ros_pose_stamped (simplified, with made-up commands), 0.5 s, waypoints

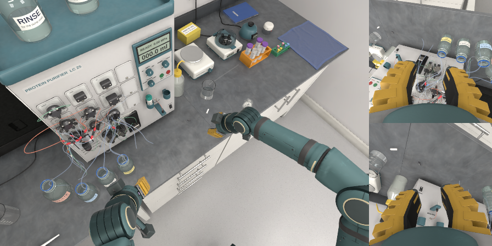R 693 -260 1126, 50 6 -87, -52 82 -24, 32. L 636 116 1245, 41 -30 -86, 14 95 -27, 41. Camera 460 99 1883, 36 -31 -88, -60 -80 4
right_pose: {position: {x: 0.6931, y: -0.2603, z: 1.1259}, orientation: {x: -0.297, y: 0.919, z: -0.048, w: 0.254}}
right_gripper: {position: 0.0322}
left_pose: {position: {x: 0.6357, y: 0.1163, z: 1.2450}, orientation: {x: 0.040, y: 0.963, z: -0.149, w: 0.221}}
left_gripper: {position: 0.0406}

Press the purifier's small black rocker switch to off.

right_pose: {position: {x: 0.7459, y: -0.2450, z: 1.0776}, orientation: {x: -0.415, y: 0.826, z: -0.138, w: 0.356}}
right_gripper: {position: 0.0080}
left_pose: {position: {x: 0.6901, y: 0.0959, z: 1.2016}, orientation: {x: 0.066, y: 0.920, z: -0.178, w: 0.342}}
left_gripper: {position: 0.0160}
